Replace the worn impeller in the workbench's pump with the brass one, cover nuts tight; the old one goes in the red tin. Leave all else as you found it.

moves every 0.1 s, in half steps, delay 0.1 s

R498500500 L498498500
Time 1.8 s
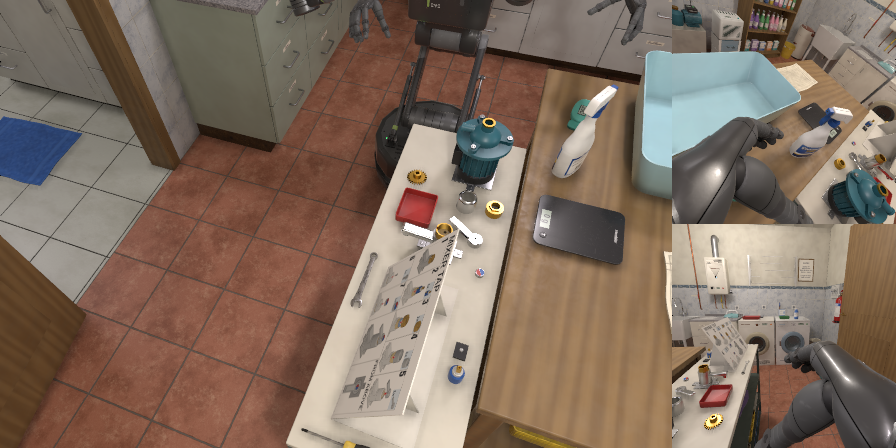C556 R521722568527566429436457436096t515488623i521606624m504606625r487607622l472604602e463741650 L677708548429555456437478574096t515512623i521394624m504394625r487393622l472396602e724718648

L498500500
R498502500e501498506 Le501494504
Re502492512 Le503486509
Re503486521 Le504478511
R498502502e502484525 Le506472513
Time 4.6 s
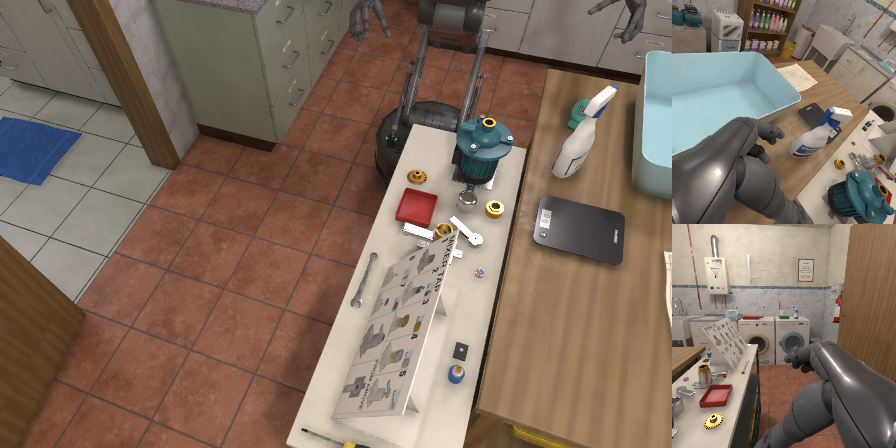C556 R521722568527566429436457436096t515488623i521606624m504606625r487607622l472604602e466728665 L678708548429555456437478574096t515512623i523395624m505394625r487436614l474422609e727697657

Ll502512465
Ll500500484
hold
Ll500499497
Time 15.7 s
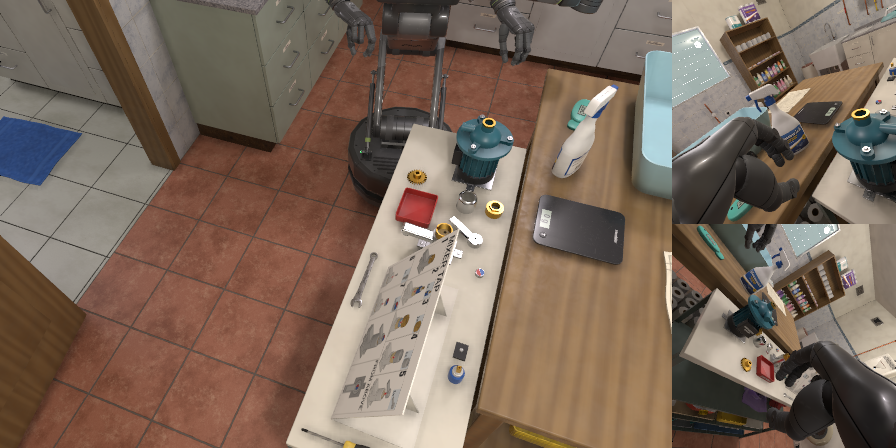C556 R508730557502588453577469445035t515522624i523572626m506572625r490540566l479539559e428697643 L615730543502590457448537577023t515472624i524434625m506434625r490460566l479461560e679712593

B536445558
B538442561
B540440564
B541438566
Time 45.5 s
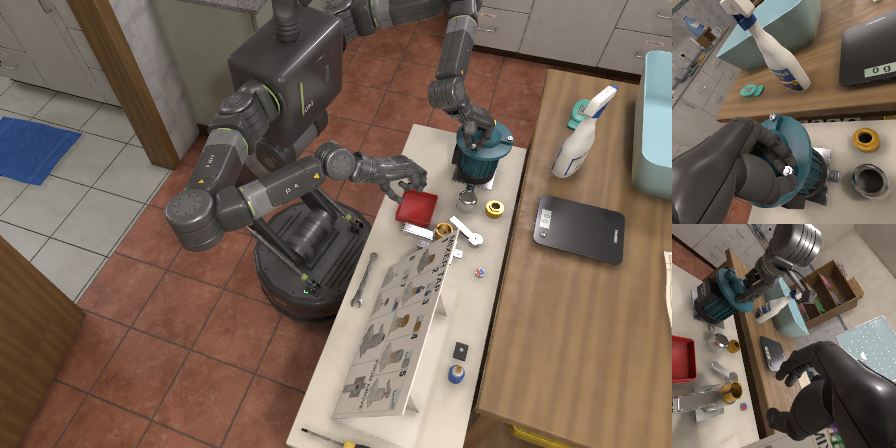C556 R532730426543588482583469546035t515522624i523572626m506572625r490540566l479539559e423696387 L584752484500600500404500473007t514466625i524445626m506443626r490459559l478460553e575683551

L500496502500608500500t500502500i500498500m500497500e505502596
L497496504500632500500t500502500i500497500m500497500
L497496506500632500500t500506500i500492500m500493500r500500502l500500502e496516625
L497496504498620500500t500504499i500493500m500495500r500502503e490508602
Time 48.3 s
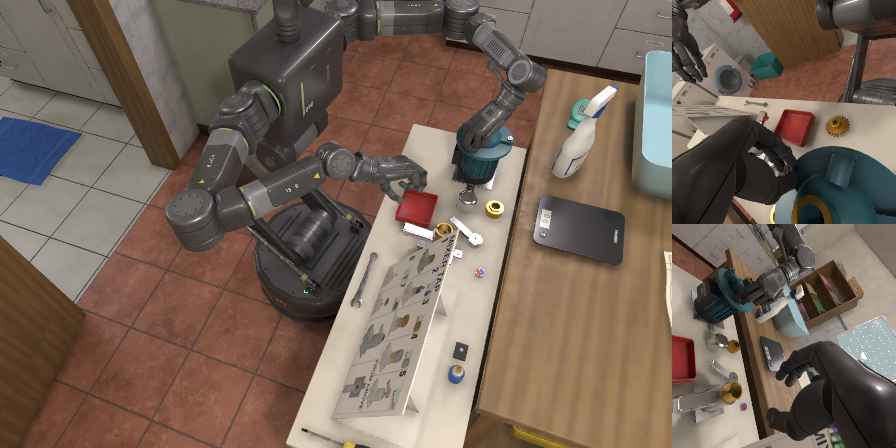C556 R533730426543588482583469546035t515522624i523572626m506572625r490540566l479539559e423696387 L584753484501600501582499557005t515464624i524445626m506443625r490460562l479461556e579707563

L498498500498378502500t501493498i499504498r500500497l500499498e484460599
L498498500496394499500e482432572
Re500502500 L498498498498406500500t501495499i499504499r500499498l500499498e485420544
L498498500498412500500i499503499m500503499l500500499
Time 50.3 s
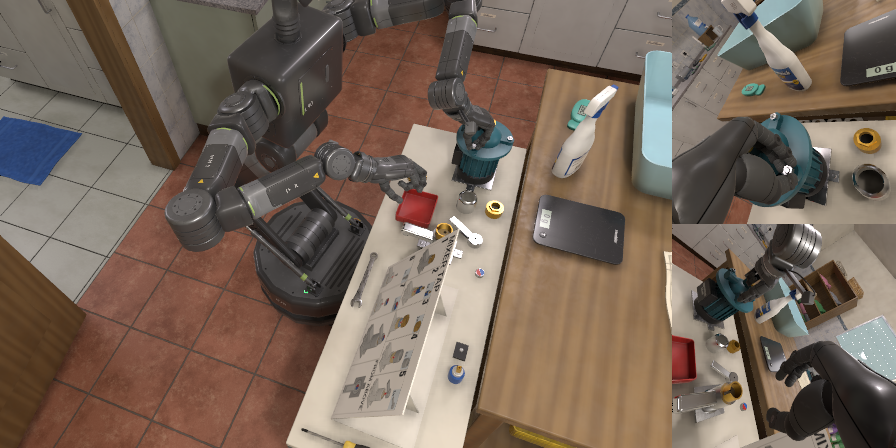C556 R532730426543588482583469546035t515522624i523572626m506572625r490540566l479539559e423696387 L584752484500600500404500470005t515465625i524445625m506443625r490458558l479459553e575683550

L502498502500506500500t501493498m500502499
L502496502500518500500t500497500i500501500m500501500
L502496502500558500500t500501500i500499500m500499500e504494551
L500494502500600502500t500501500
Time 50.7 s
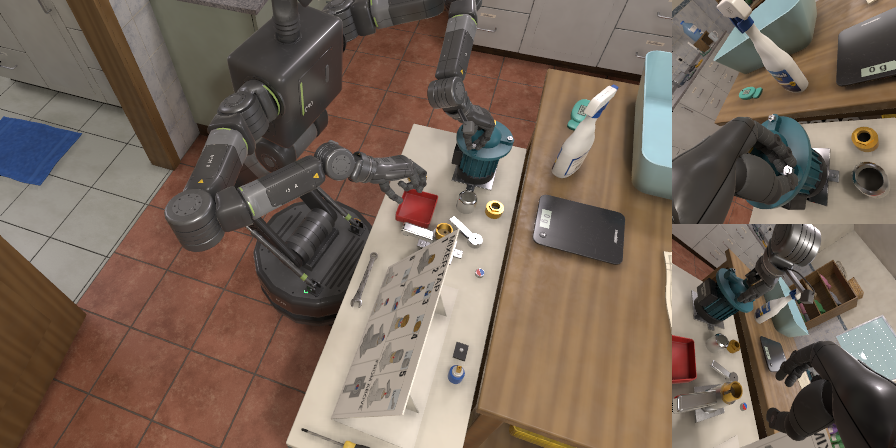C556 R532730426543588482583469546035t515522624i523572626m506572625r490540566l479539559e423696387 L584752483500600500403500478007t515465625i524445626m506443625r490458558l479459553e575682551

L497496504500630502500t500501500i500498500m500498500e503504622
L497496506498636500500t500502500i500497500m500498500
L497498506498624500500t500504500i500494500m500496500e492514604
L499496504498610500500t500505499i500493500m500495500r500502503l500501502e489510581
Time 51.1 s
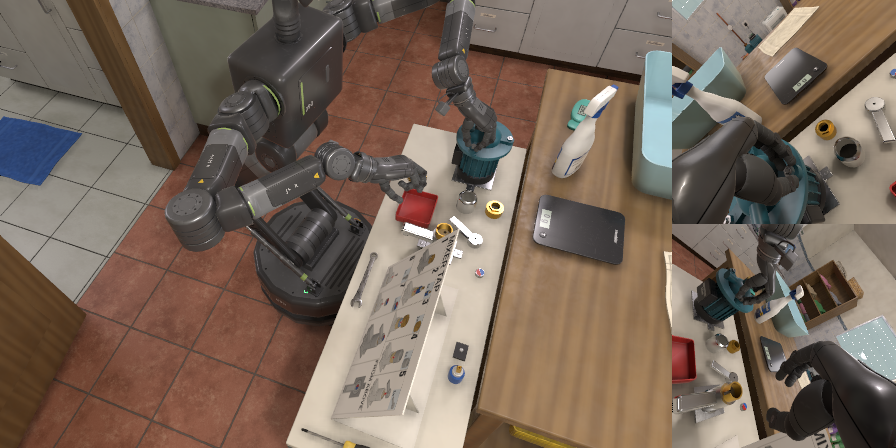C556 R532730426543588482583469546035t515522624i523572626m506572625r490540566l479539559e423697387 L584752484500600501416499554012t516468625i524442626m506440626r490458558l479459553e575683570

L500496500498598500500t500503499r500501505l500501504
L500496500498588500500t500501499
L500498500498584502500r500500504l500500503
L500498502498580502500r500500502
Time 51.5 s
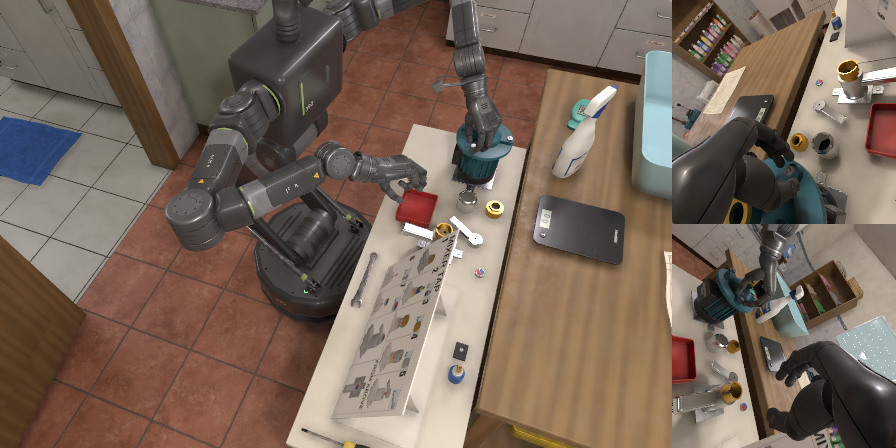C556 R532730426543588482583469546035t515522624i523572626m506572625r490540566l479539559e423697387 L584752484500600501463499593020t515471624i524436626m506436626r490459563l478460557e573685582

Re500498500 L500498502498582500500r500500502e512564504
L500498502500586498500l501500501e516588490
L500500502500590500500e516594474
L500500502500600500500
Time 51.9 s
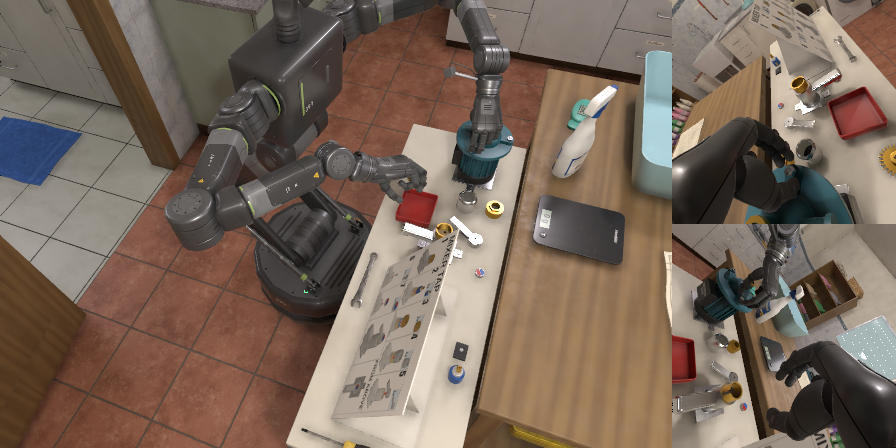C556 R532730426543588482583469546035t515522624i523572626m506572625r490540566l479539559e423696387 L584752484500600501516499599020t516471624i524436626m506436626r490459565l479460559e575696583

L500504502500616500500l500501501
L498502502500630500500
L498502500500636500500
L498500500500612500500t499496501i500506500m500505500e501502391
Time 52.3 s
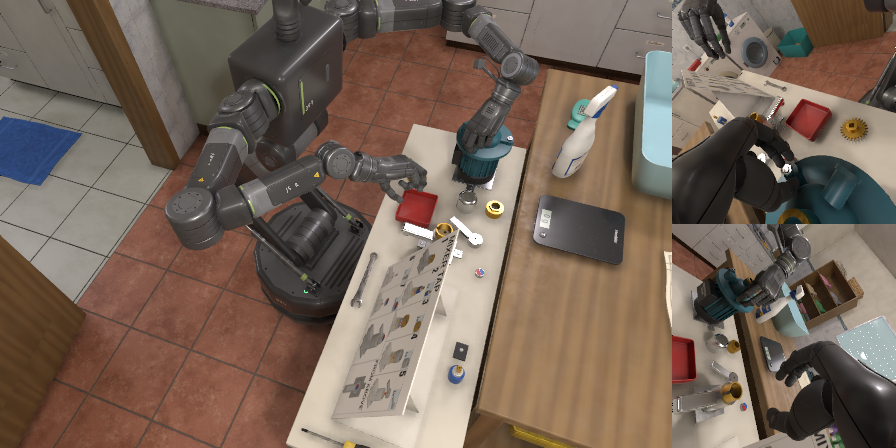C556 R532730426543588482583469546035t515522624i523572626m506572625r490540566l479539559e423696387 L584752484500600500579500562020t516471624i524436626m506436626r490459566l478461560e578706570

L498498500500566500500
Lt499496500i500506500m500506500
Lt499494500i500506500m500506500
L501500504t500498500i500506500m500506500
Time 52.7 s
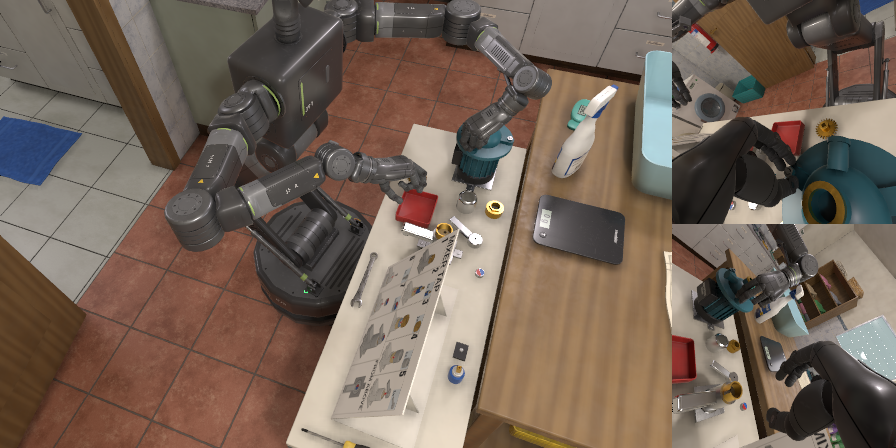C556 R532730426543588482583469546035t515522624i523572626m506572625r490540566l479539559e423696387 L584752484499600500597501526011t515468625i524442626m506442626r490459566l478461560e578707556

Li500506499m500501499
Lt501494498i499502499m500503498
Lt501490497i499502499m500504498r500500497l501499498
L500500502500474498500
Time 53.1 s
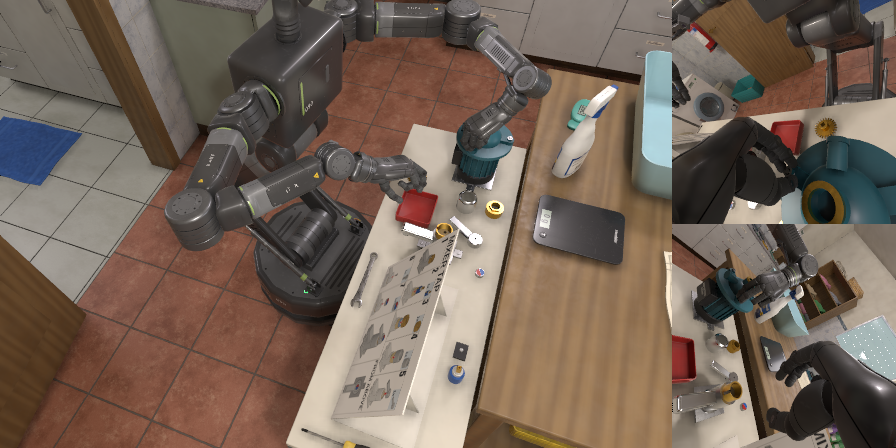C556 R532730426543588482583469546035t515522624i523572626m506572625r490540566l479539559e423696387 L584752484500600500597500526007t515466625i524446626m506443626r490459566l478461560e578706556

L500500502500426498500t501494498r500500497l501500497
L500500502500384500500r500500497l500500498e499496611
L499500504498368500500t500494499l500500498
L500498502498372500500t500492498i499504498r500499497l500500498e485464609
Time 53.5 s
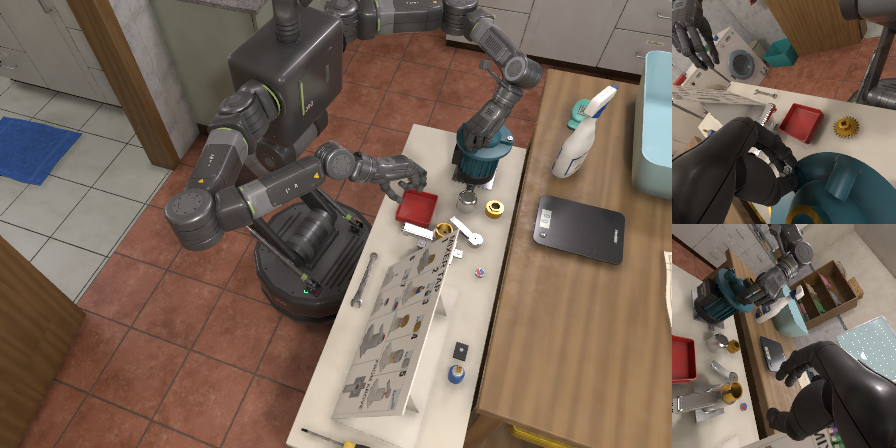C556 R532730426543588482583469546035t515522624i523572626m506572625r490540566l479539559e423696387 L584752484500600501573499569006t515465624i524445626m507444625r490459562l479460556e578707567

L498498502498390500500l500499498e484440578
L500498500498402500500r500499498e484422552
L500500500498410500500t501494498i499503499l500499499
L500498502498416500500e487446516
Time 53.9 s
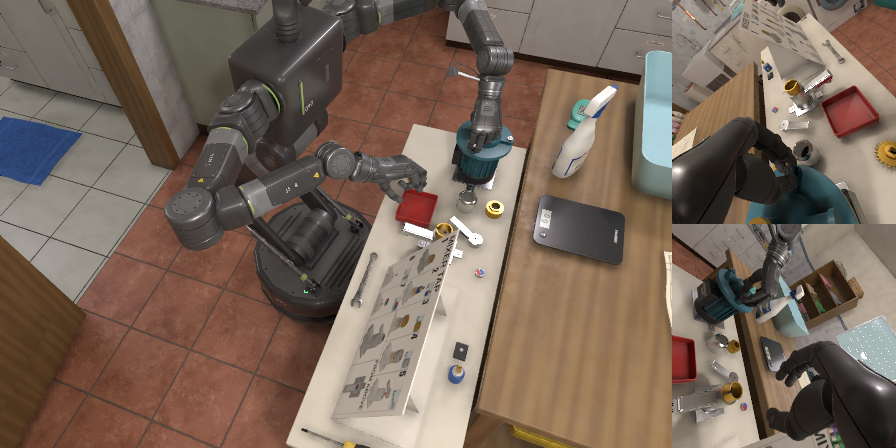C556 R532730426543588482583469546035t515522624i523572626m506572625r490540566l479539559e423696387 L584752484500600501510499599005t515465625i524445625m507443626r490458559l478459554e576697582

L498498502498420502500e489448502
L498500502500420502500t500493498
L498500500500416500500i499504499
L500500500500410500500
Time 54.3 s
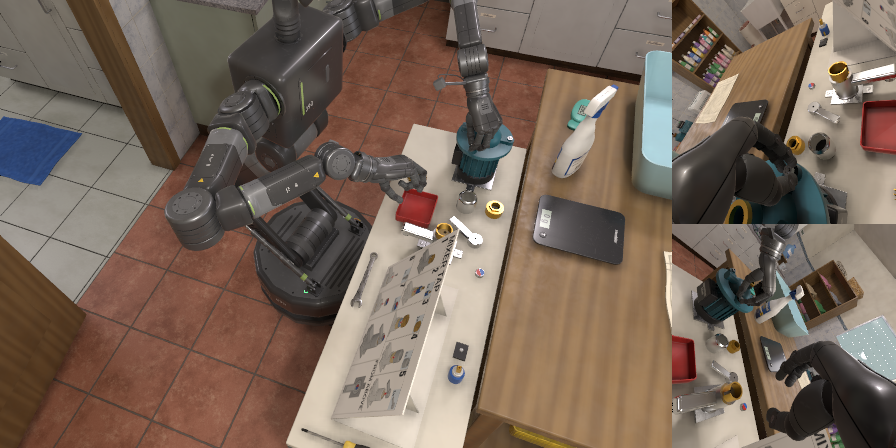C556 R532730426543588482583469546035t515522624i523572626m506572625r490540566l479539559e423696387 L584752484500600500459500591006t515465624i524445625m507444626r490458559l478459554e574687583

L500500500500404500500e507480444
L500500500500390500500
L500500500500376500500e504474387
L502500500500364500500
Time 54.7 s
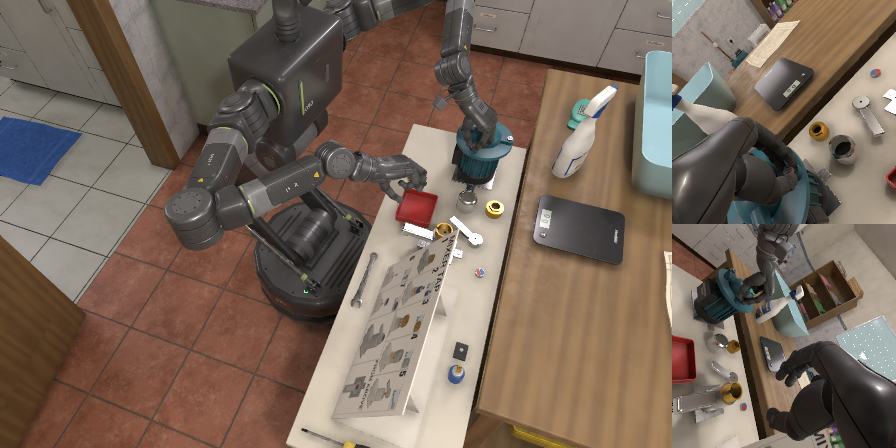C556 R532730426543588482583469546035t515522624i523572626m506572625r490540566l479539559e423696387 L584752484500600500413500548005t515465624i524445626m507444626r490458559l478459554e575683574

L502500500500364500500e494490371
L500500500502398500500
L498498502502444500500
L498498502502478500500
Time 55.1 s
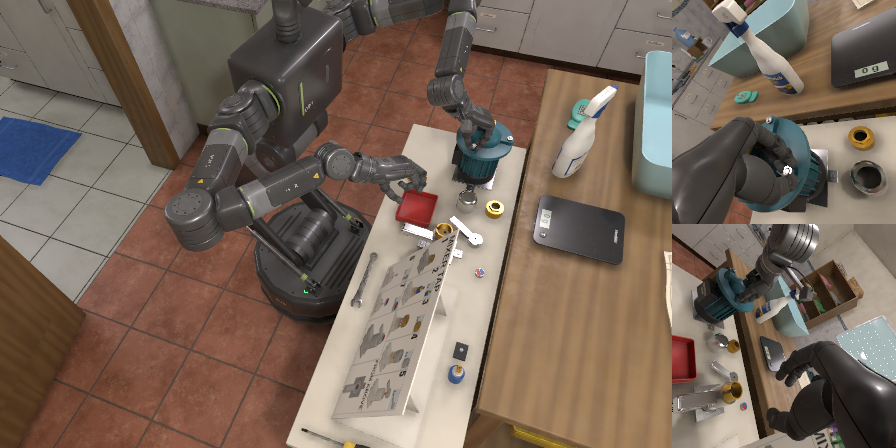C556 R532730426543588482583469546035t515522624i523572626m506572625r490540566l479539559e423696387 L585752483500600500403500476006t515465624i524446626m506444626r490458559l478459554e575681553

hold
Lt501493498i499502499m500504498
Lt501494499
Lr500500501
